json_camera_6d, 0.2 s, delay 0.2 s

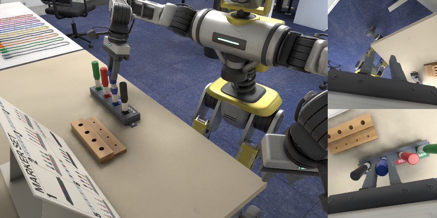R -182 -122 952, -22 87 44, -54 -49 68, 25. L 215 126 506, 4 54 84, -99 -7 9, 35. Base. Camera 601, 1 -82 -57
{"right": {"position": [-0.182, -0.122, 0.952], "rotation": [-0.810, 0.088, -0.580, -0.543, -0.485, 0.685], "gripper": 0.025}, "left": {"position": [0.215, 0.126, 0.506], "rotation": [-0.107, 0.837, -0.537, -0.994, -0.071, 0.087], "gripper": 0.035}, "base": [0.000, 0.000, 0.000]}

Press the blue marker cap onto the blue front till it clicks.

{"right": {"position": [-0.182, -0.104, 0.964], "rotation": [-0.810, 0.087, -0.580, -0.543, -0.485, 0.686], "gripper": 0.016}, "left": {"position": [0.215, 0.126, 0.506], "rotation": [-0.107, 0.837, -0.537, -0.994, -0.071, 0.087], "gripper": 0.036}, "base": [0.000, 0.000, 0.000]}
